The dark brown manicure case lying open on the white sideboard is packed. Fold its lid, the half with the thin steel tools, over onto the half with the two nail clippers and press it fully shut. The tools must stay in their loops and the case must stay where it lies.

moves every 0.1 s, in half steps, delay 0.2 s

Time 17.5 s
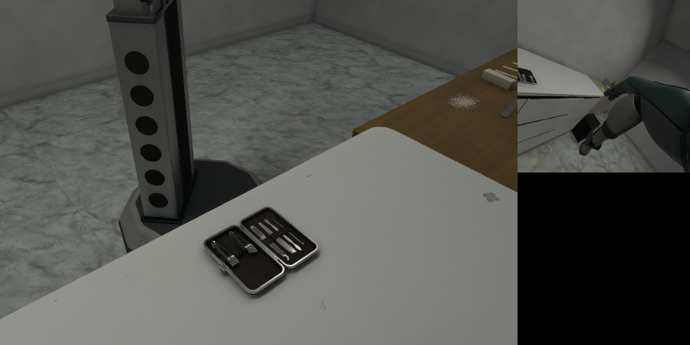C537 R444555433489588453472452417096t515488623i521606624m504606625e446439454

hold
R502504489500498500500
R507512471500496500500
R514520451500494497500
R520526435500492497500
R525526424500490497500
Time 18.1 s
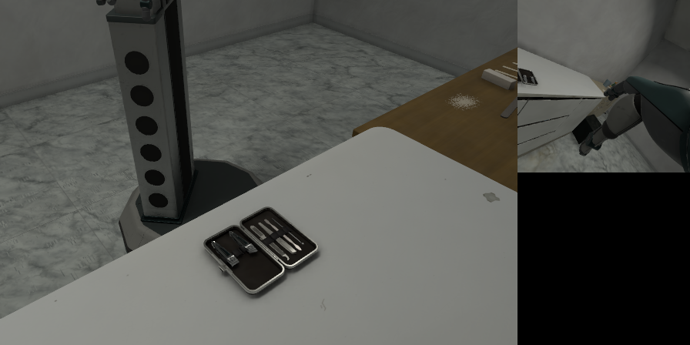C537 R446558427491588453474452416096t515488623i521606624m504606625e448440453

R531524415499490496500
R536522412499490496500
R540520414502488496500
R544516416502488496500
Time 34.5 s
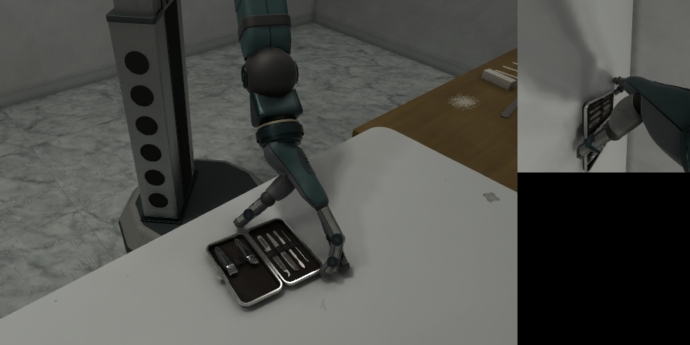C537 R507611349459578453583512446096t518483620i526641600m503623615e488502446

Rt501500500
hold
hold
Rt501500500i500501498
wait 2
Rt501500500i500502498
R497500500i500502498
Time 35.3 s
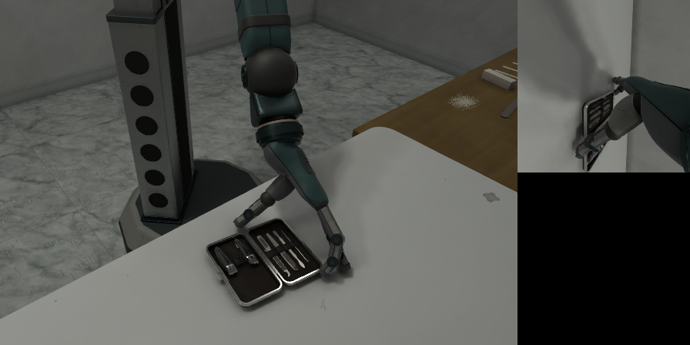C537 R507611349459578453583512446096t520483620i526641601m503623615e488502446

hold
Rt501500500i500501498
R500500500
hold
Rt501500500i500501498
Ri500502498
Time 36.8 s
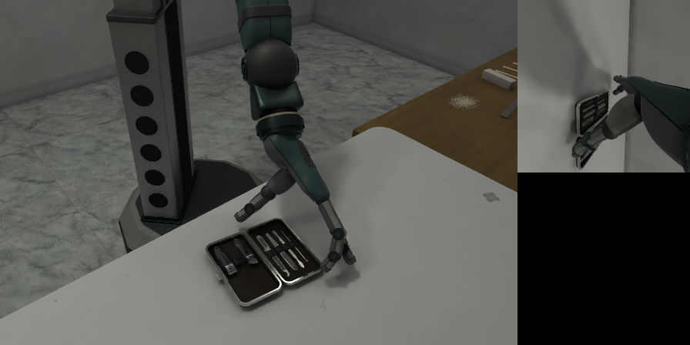C537 R507608348459578453583512446096t522482621i527644597m503623615e488498446

Rt497500500
Rt498497498m501493507
hold
Rm501493507
Rt500499500m501500503
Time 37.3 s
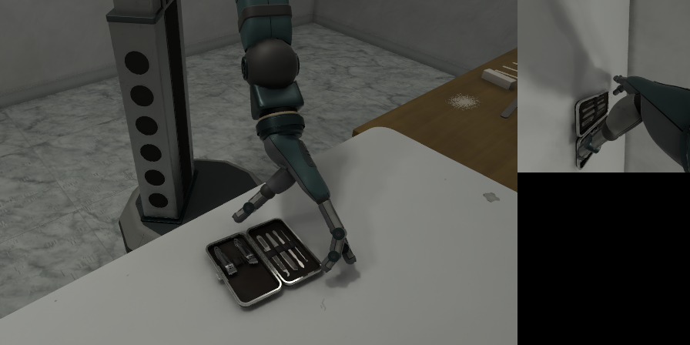C537 R507608348459578453583512446096t516481620i527644597m503620619e488499446

Rm500502501
hold
hold
hold
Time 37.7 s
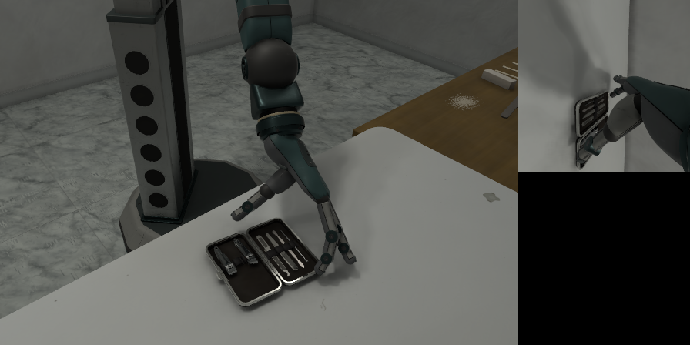C537 R507608348459578453583512446096t516480620i527644597m504618623e488499446

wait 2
R502492499497500500500t499498498i494476519m500503494
R503486498494498499500t500495496i494476519
R506484498494498499500t499495496i496481513m500501495
R504488499494500499500t499497497
Rt500499498
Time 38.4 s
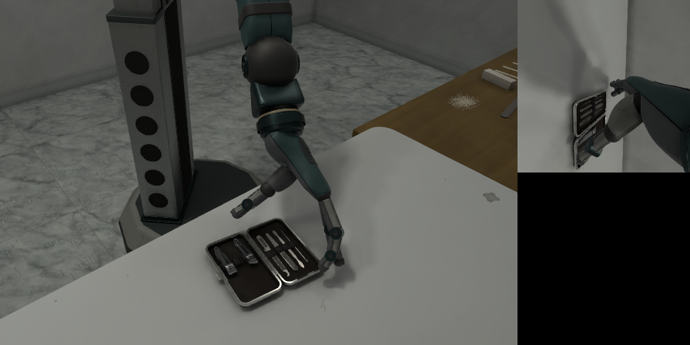C537 R507606348459577451584510446096t516476617i521621617m504620618e488496446

Ri500500499
hold
hold
Rt504499502i503509495
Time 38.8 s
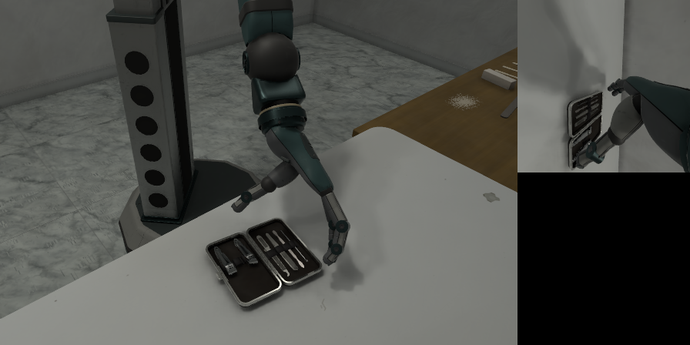C537 R508605347460576449584508446096t516475615i521619616m504619617e488496446

Rt505506506i505517489
Rt503505505i504517488
Rt497505503i503514488
Ri501509491
Rt497500500i501505494
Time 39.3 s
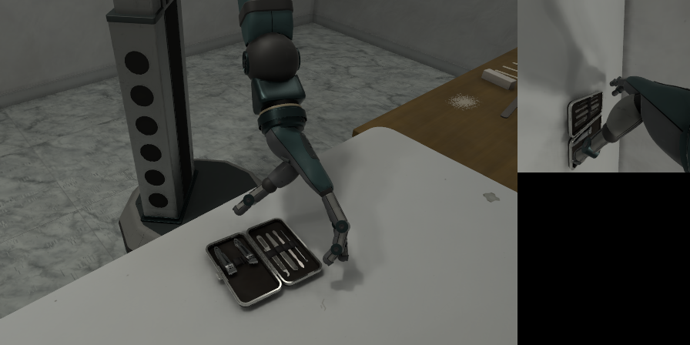C537 R508605347460576449584509446096t520479620i526636605m504619617e488496446

hold
hold
Ri500501499
hold
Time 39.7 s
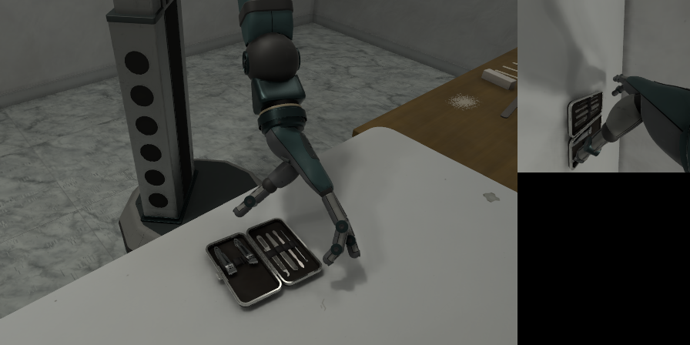C537 R508605347460576449584509446096t516480620i527643598m504619617e488496446

hold
R501508502
R501518502501500502500
R500524500
R500524500501500502500
R500520503501500502500
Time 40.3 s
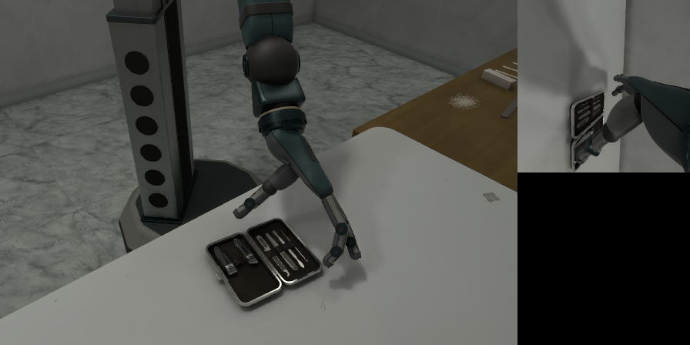C537 R508607348460576450584509446096t516479620i527644597m504619617e488498446

R500518503
R501512502
R500510503
R500504503500500500500
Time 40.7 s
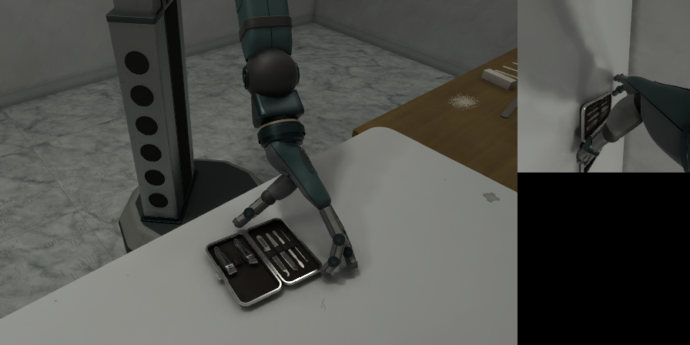C537 R507612348459577450584510447096t516479620i527644597m504619617e488503447

hold
hold
hold
hold
hold
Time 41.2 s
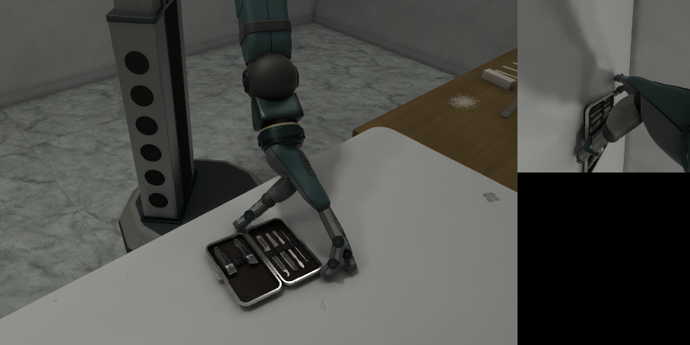C537 R508612348459577450584510447096t516479620i527644597m503620617e488503447

Rt497506502
Rt496509503
Rt494509503
Rt497509503
Rt498509502
Rt497509502
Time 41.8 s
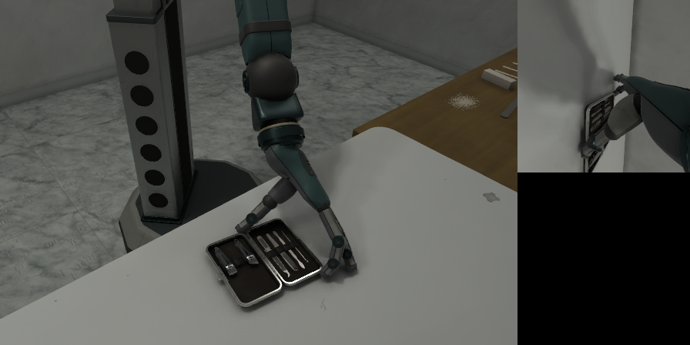C537 R508612348459577450584510447096t510488623i527644597m503620617e488503447

Rt498509502
Rt500508502
Rt501506502i501500500m501497501
Rm501496502
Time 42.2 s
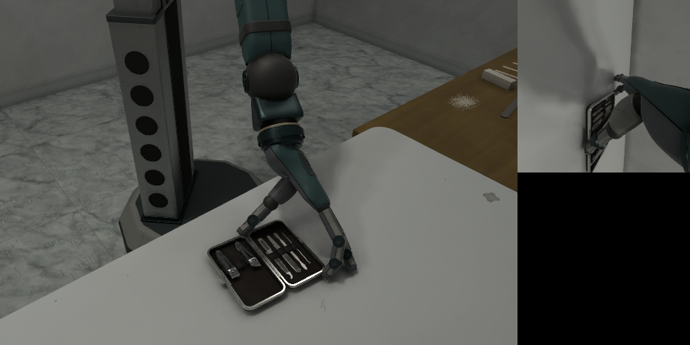C537 R507612348459577450584510447096t508492623i526644597m503623616e488503447

Rt502505502i501501499
Rt506504502
hold
R500500500497500500500
R500500500494500499500
R500500500490500497500
R500498500487502495500
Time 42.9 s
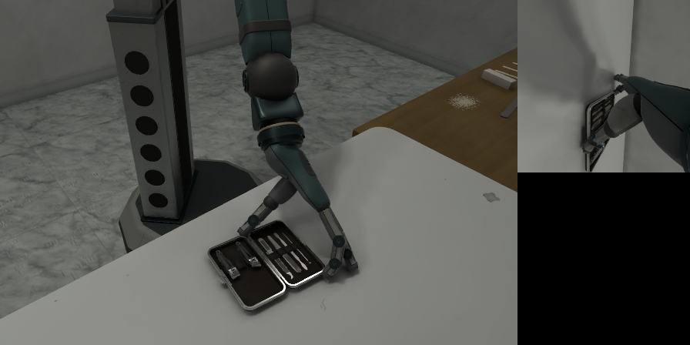C537 R507612348460576449584509447096t512492624i527645595m504623616e488503447

R500496500484502491500
R500494500481504491500
R498494501483504490500
R499494498484506487500
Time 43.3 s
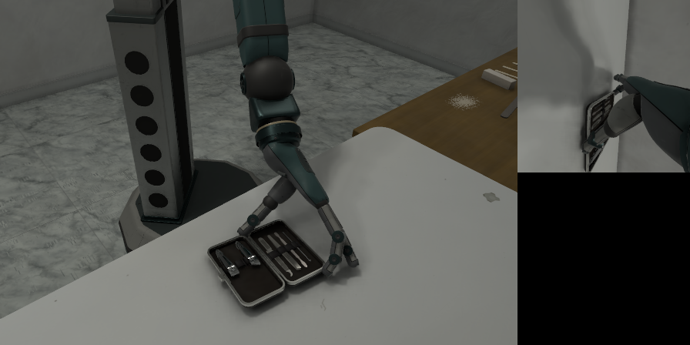C537 R507611348462572442584501445096t513491624i527645595m504622617e488503446

R499492498485506486500
R497492500487508485500
R496492498489508484500
R496492498490508482500
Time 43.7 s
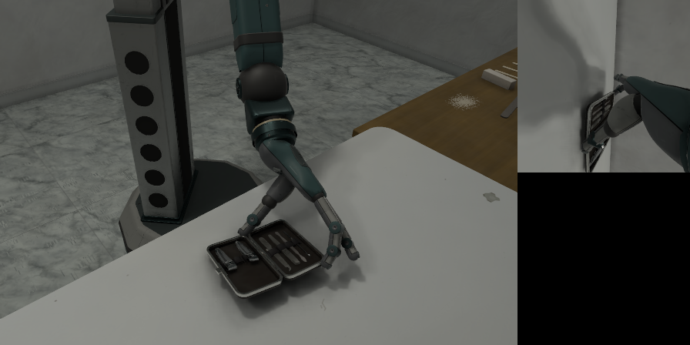C537 R507609347465569436581487442096t513492624i527645595m504622617e488503446

R498492497492506486500
R498494497495504489500
hold
hold
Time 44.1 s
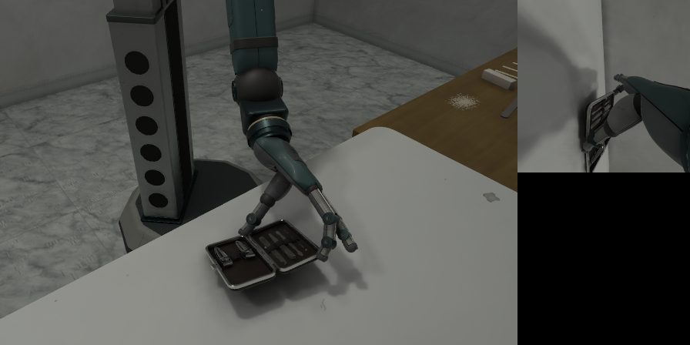C537 R506608347470569434575475439096t514492624i527645595m504622617e487504446

R501500502499500498500
hold
hold
hold
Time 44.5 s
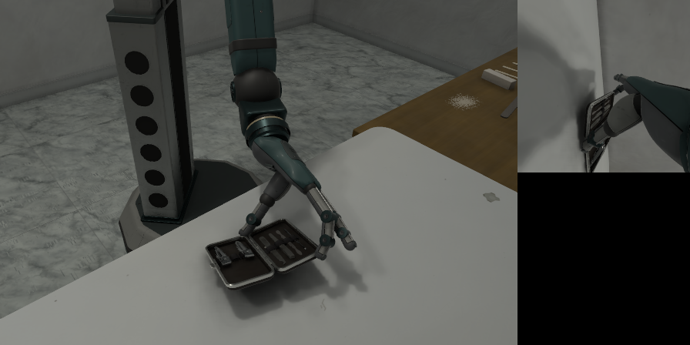C537 R506607347470568433574473439096t514492624i527645595m504622617e487504446

hold
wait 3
Rt498503501i500501499m500497501
hold
Rt499503501
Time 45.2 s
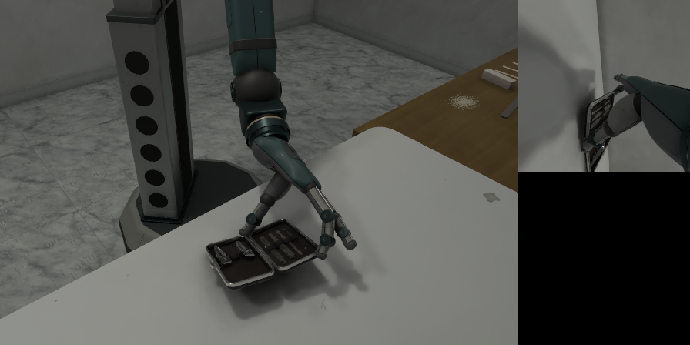C537 R506607347470568433574473439096t513492624i527645595m504622617e487504446

Rt501503501i500501499m500498501
hold
hold
hold
R502502499504500502500i500501499
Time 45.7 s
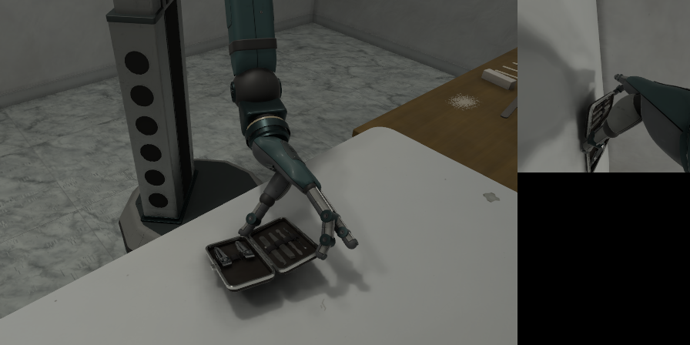C537 R506607347470568433574473439096t513492624i528646594m504623617e487504446

R500502497510500503500
R500500497511500505500
R500500497511498505500
R500500497508500504500
R502500499507500503500
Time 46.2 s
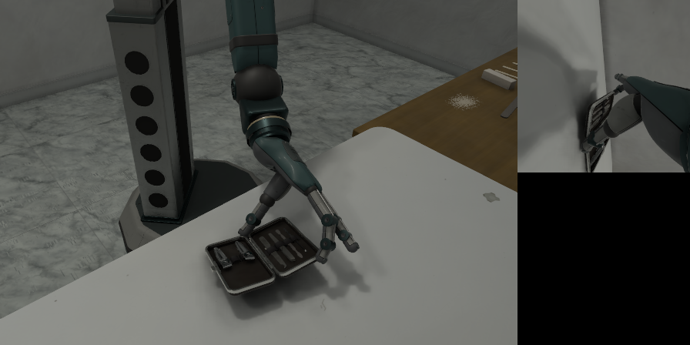C537 R506608347469572438575479438096t513492624i528647593m504623617e487502446

hold
hold
hold
Rt501499500
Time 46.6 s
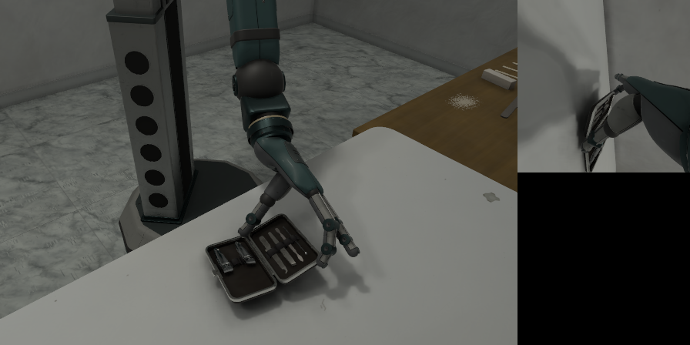C537 R506608346468574440576483437096t513492624i528647593m504623617e487502446

Rt500499500
Rt496500500
Rt497501500
Rt497501500m500499500
Rt497500499m500499500
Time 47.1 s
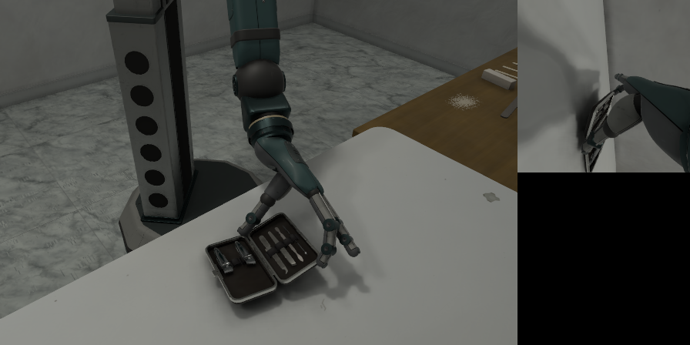C537 R506608346468574440576482437096t511491624i528647593m504621617e487502446

Rt498500500
hold
Rt497501500
Rt499500500
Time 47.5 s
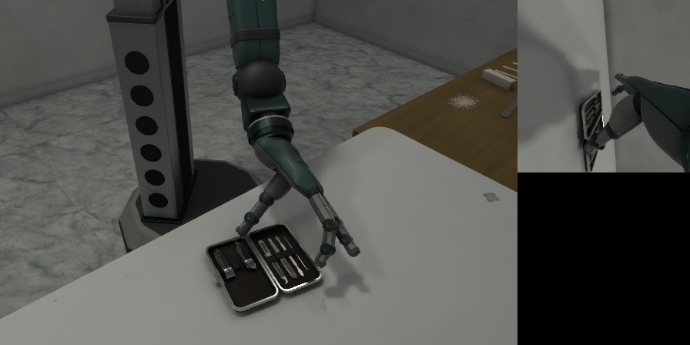C537 R506608346468574440576482437096t507492623i528647593m504620617e487502446

Rt501500500
hold
R500498500t505492498i496483518m500497502
R502492496507500503500t507483492i494475522m500500499
R504486492513498505500t504484492
R504488492515498507500i497487507
R503494493517498507500t501496497i499495502
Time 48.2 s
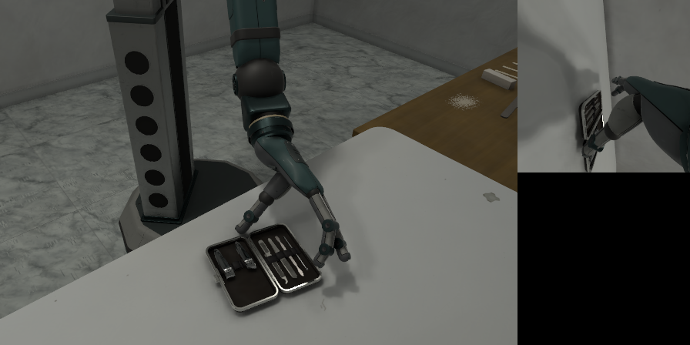C537 R506607346467575442576484437096t512484621i524633608m504619618e487501446

R504496495517498507500
R504496495516498506500
R503496498516498506500
R502496499517498507500
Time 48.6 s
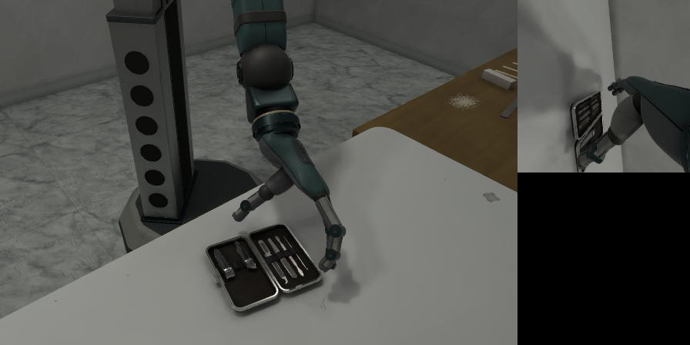C537 R507606345464580452578497437096t515474615i521620615m504620616e487499446

R503496500515498507500
R503496500512498504500
R501498502507498503500
hold
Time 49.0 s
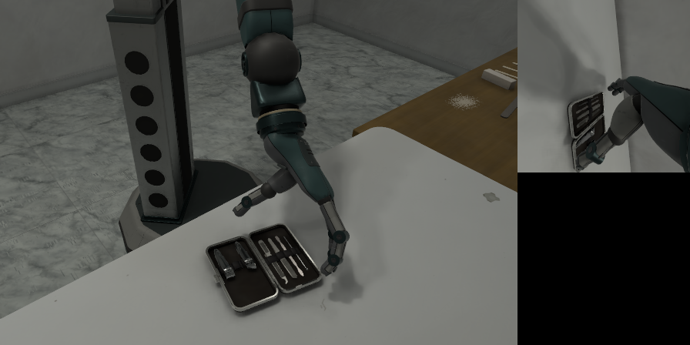C537 R508605345461583460579508439096t515474615i521620615m504620616e488500446

R500498500500500500500
hold
R500500500
hold
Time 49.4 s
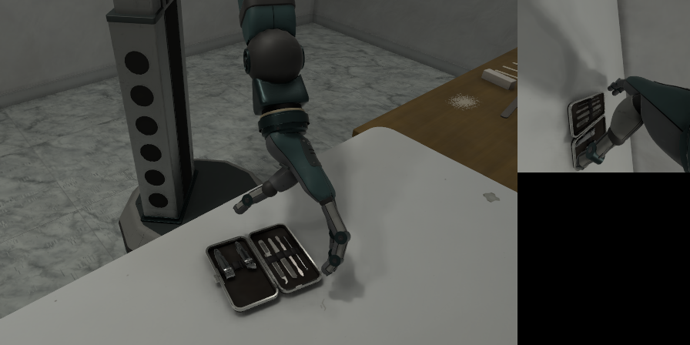C537 R508605345461584462579510440096t515474615i521620615m504620616e488500446

Rt504499501i503509495
Rt505504504i505517488
Ri504517488
Rt498504503i503515487
hold
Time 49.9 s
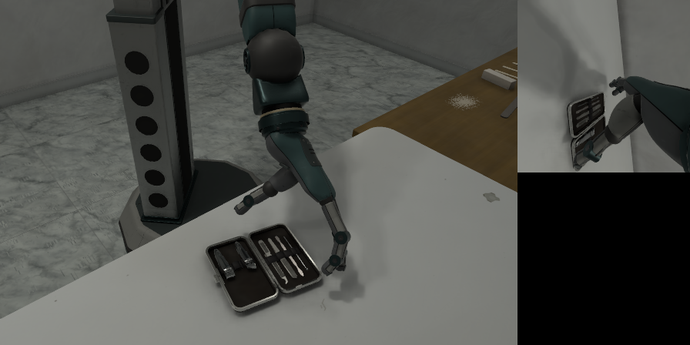C537 R508605345461584462579510440096t519476618i526635605m504620616e488500446

hold
Ri500501498
Ri500501498
hold
Ri500504495
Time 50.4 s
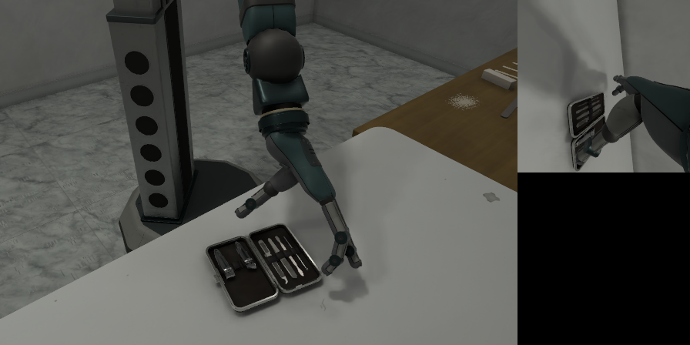C537 R508605345461584462579510440096t516478619i527643598m504620616e488500446

hold
hold
Ri500501499
R500504500
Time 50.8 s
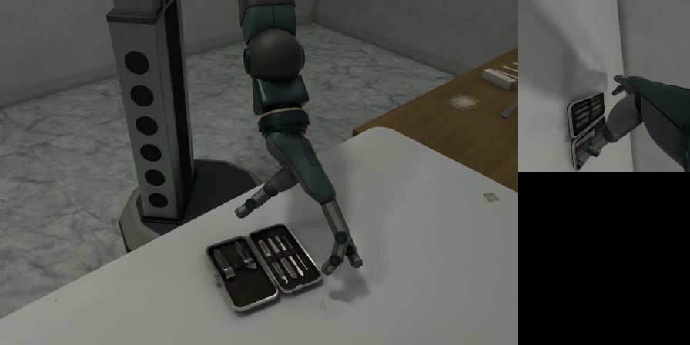C537 R508605345461584462579510440096t516478619i527645595m504620616e488500446

R500514500
R500522500
R500524500502500499500
R500524503
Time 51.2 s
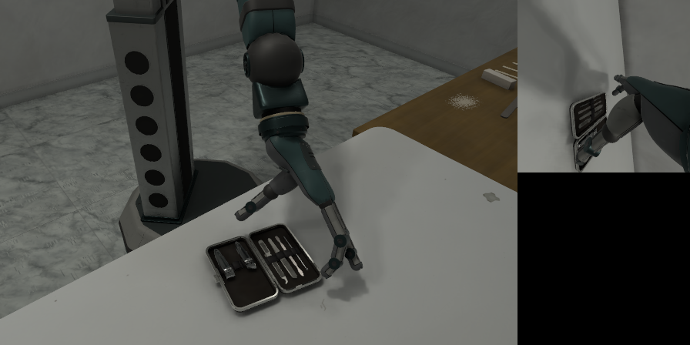C537 R508608345461584462579510440096t516478619i527645596m504620616e487503446

R500520503
R500514503500500500500
R500510503
R500506503
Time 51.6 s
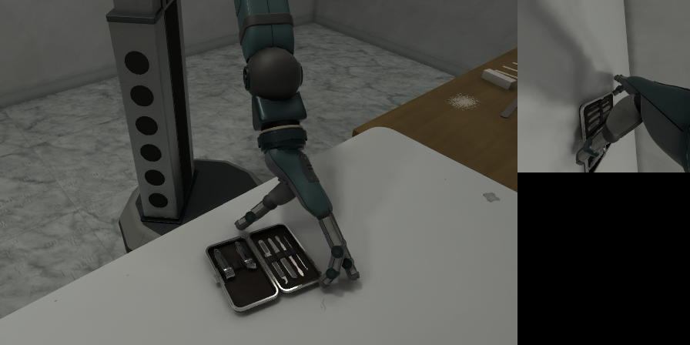C537 R508612345461584462579510439096t516478619i527645596m504620616e487508447

R498506501
hold
hold
hold
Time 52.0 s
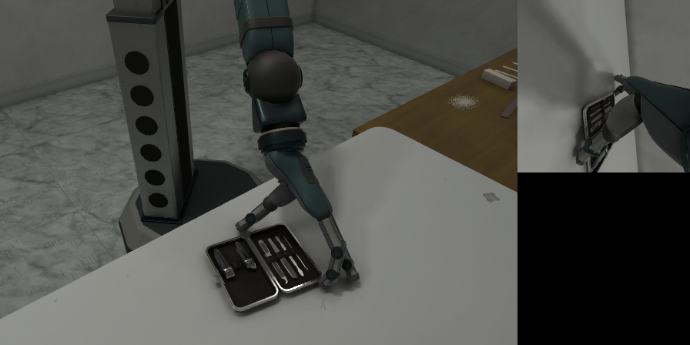C537 R508612346461584462579509439096t516478619i527645596m503620616e487509447

Rt500501500i500501498m501500500
hold
hold
Rt501499500i500501499
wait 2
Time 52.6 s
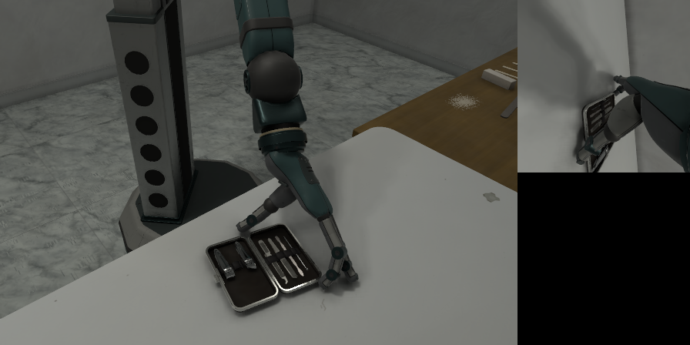C537 R508612346461584462579509439096t516479619i526644597m502620616e487509448

Rt498507502i500501498
Rt496507502
Rt495509503
Rt498509503i501501498
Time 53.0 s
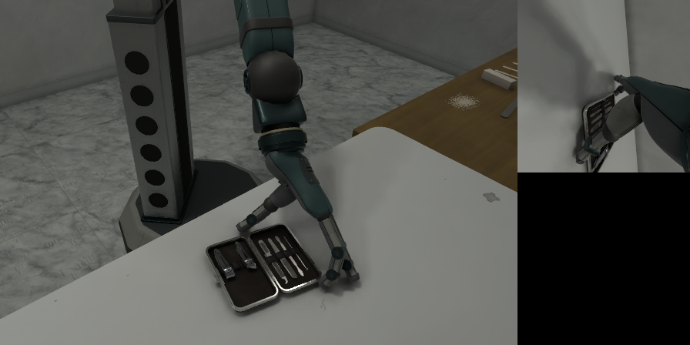C537 R508612346461584462579509439096t515482621i526644597m502620616e487509448

Rt501509503i501501498m501500500
Rt502508503
Rt502509503i500501499
Rt503507502m501499501
Rt504506502
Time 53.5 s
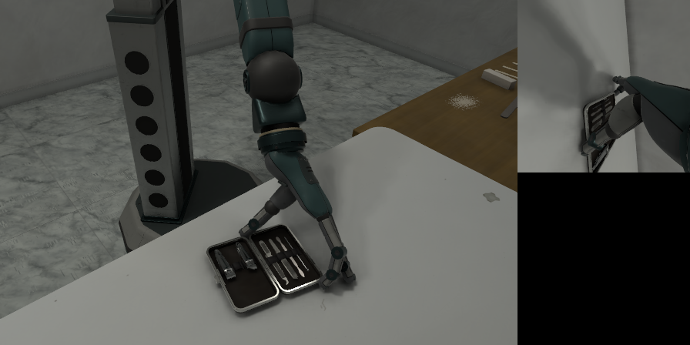C537 R507612346461584462579510439096t513490624i527642599m502621615e487509447

Rt502505501i500501498m501497501
hold
Ri500501498
Rt499505502i500501499
R500502500499500498500t498505502
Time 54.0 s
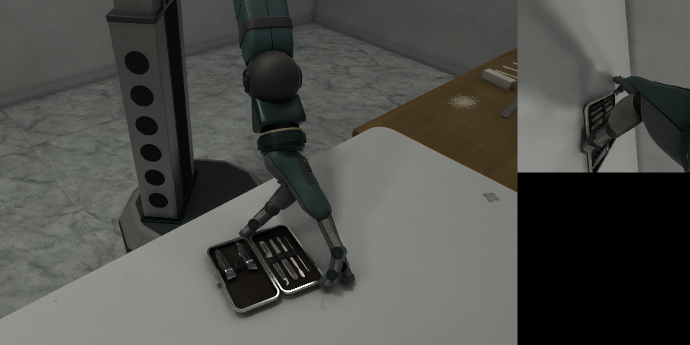C537 R507612346461584462579510439096t514490623i526641600m502622615e487509447

R500500503494500499500t500505502
R500498503490500497500t504505502i500501499
R500496503488502496500t503505501i500501498
R499496506485502493500t501505501
R497494507483504493500t499504501m500496502
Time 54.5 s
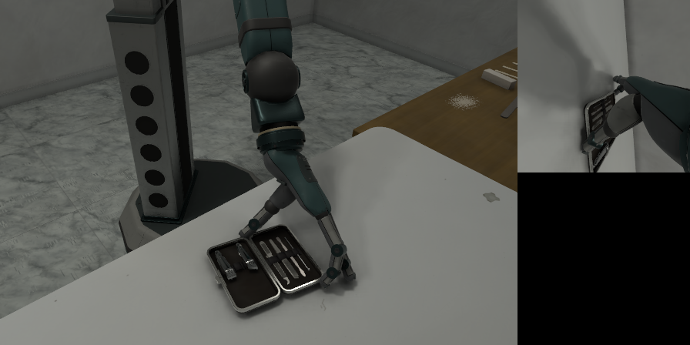C537 R507612346462582458579506439096t513491624i527643598m503622615e487506447

R497492510483504490500
R494492509483506490500
R494492509485506489500
R494492509486506488500
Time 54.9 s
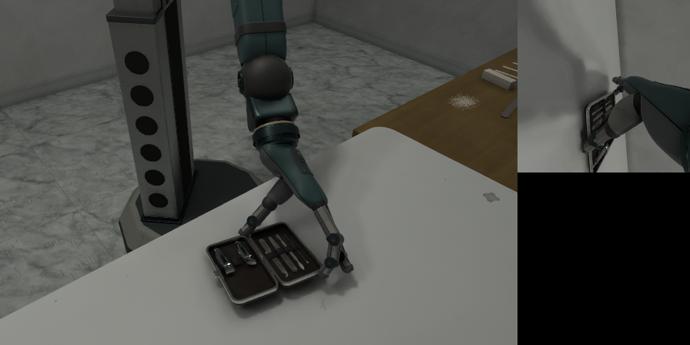C537 R507610347465579450577493437096t512491624i526641600m503622615e487502446

R495490506488508486500
R493492505490508485500
R492494503491508487500
R494496502493506490500
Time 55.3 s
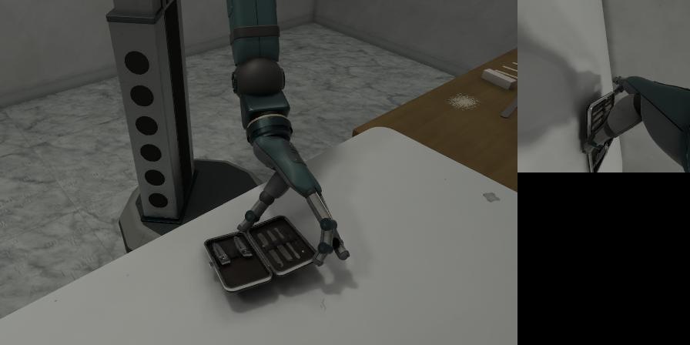C537 R506608348470577444572480434096t512491624i526641600m503622615e487500446

hold
hold
R500500500t499504501i500501499
Rt498503501m500497501
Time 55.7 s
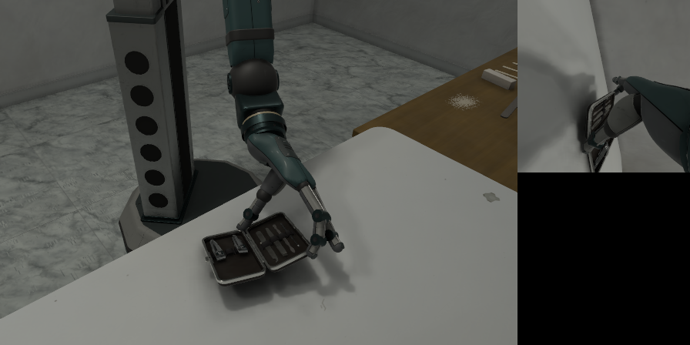C537 R505608349473577442569473432096t512491624i526641600m503622615e486500446

hold
Rt499503501
hold
Ri500501499
hold
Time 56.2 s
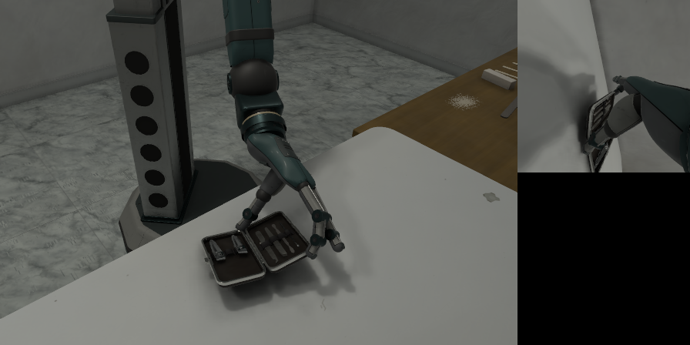C537 R505608349472577442569474432096t511491624i526642600m503622615e486500446

hold
R502500499504500499500t499503501i500501499
R502502499509502499500
R502502499509502499500t499504501i500501499
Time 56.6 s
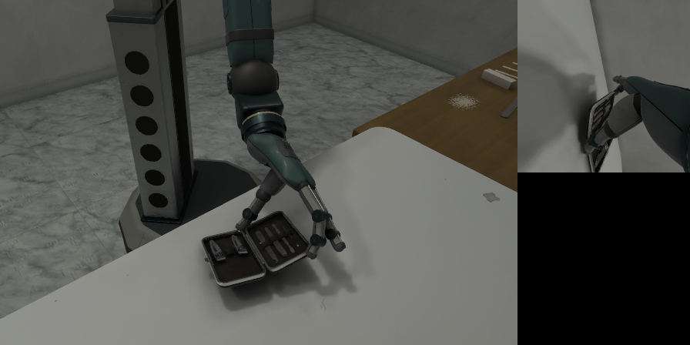C537 R505608349472577442569474432096t511491624i526642599m503622615e486500446

R502502499509502499500i500501499
R502502499509502499500t500503501
R500502500507502500500t501503501i500501499
hold
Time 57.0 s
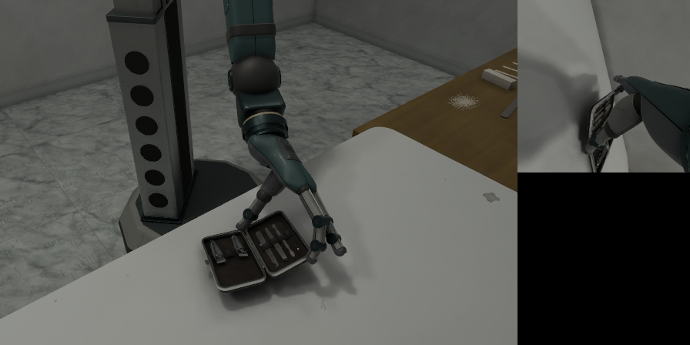C537 R505608348472581449567479429096t509491623i527644597m503622615e486499445

R500500500
hold
hold
Rt502503501i499498503
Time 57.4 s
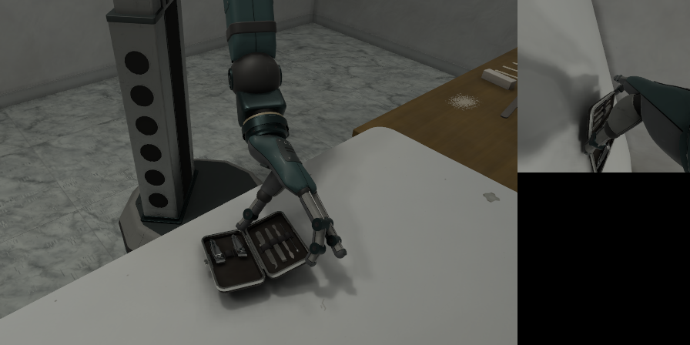C537 R505608348472582450567480429096t509491623i527644597m503622615e486499445

Ri498498503
Rt503503501i497499501
Rt502503501i499498503
Rt500503501i501497503
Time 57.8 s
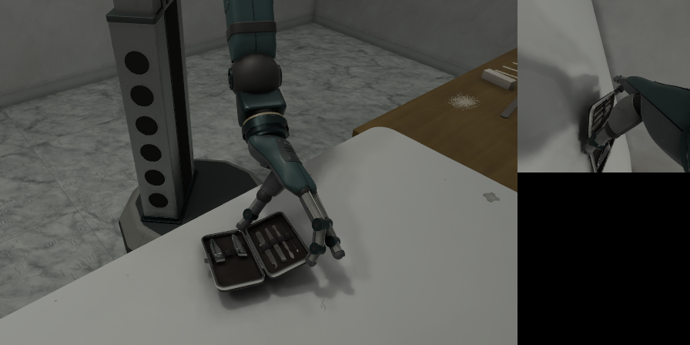C537 R505608348472582450567480429096t510491623i525642599m503622615e486499445

Ri502497503
Ri502497503
Rt502503501i501497503
hold
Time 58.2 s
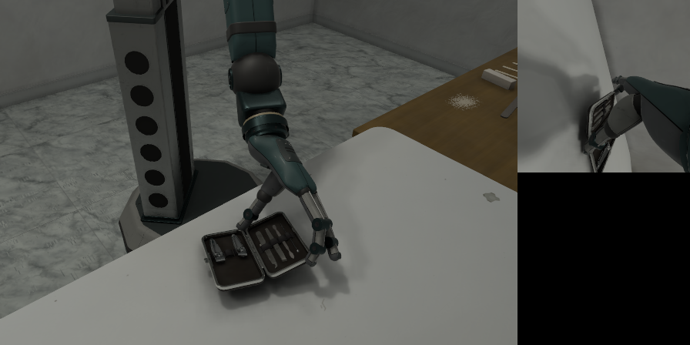C537 R505609348472582450567480429096t510491624i526638603m503622615e486499445

Ri500497503
Rt500503501
hold
Rt499503501i498497502
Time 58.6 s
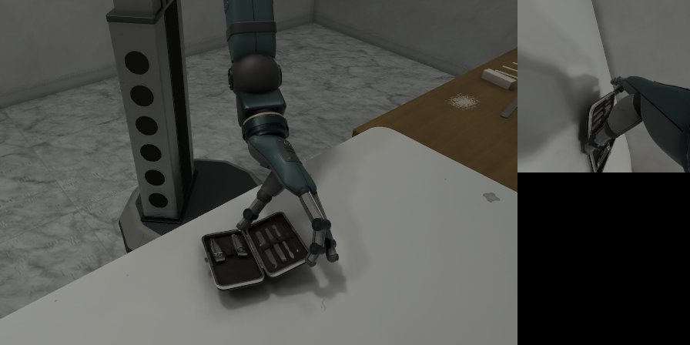C537 R505608348472582450567480429096t510491624i526635606m503622615e486499445

Ri497499501
Rt499503501i497497502
Ri499497502
Ri502497503
